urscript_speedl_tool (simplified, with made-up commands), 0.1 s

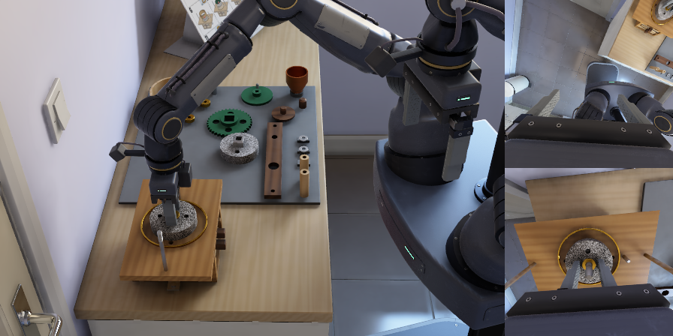R -191 946 986, 0 100 0, 4 0 100, 34. L 211 577 720, 0 100 0, -25 0 97, 110. Base. Camera 1070, -2 65 76, 100 4 0

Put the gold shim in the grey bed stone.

right: speedl(in_tool([0.002, 0.003, -0.008, 0.00, 0.00, 0.00]), a=5)
right: rq_move(163)
left: speedl(in_tool([0.000, 0.000, 0.000, 0.00, 0.00, 0.00]), a=5)
left: rq_move(0)
set_base([0.000, 0.000, 0.00])
